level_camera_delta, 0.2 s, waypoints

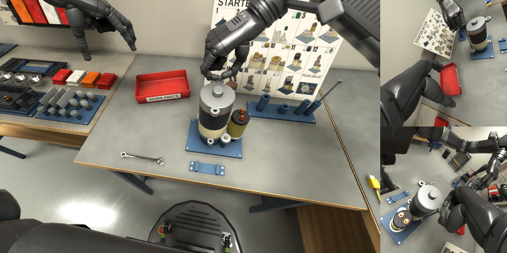R 61 247 294, -11 99 -3, -97 -11 -23, 1, tips 17 34 106, 18 57 108, 7 43 72, -10 40 63, -21 39 57. L -202 202 359, 1 100 0, -91 1 -42, 94, tips 15 8 124, 24 -101 125, 6 -102 125, -10 -41 66, -21 -39 59. Base. Camera 1266, -2 84 54, 100 2 0

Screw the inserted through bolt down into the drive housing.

R502500500500592501499t501505498i501493496m500500496r500501497l500501498 L499500500t500500500i500501500m500500500r500500500l500501499 B499500500
